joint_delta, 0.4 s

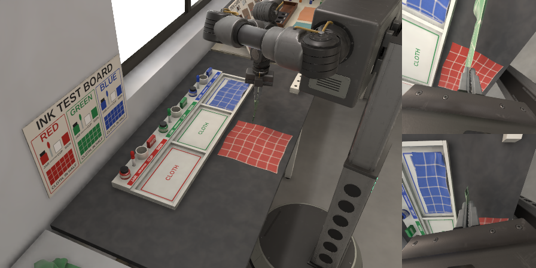R joints 87 30 -117 114 -65 -13 60, 432 -212 164, 0 0 -100, -93 -37 0, 2. L joints 84 -9 -112 102 -70 -10 132, 362 -36 164, 0 0 -100, -93 -36 0, 2. Torso joints 876. Base. Camera -175 1182 1075, 43 -63 -65, -83 -56 0

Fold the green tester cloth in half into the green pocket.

R500502500502500498499498 L500498500499499501502499 B500500600
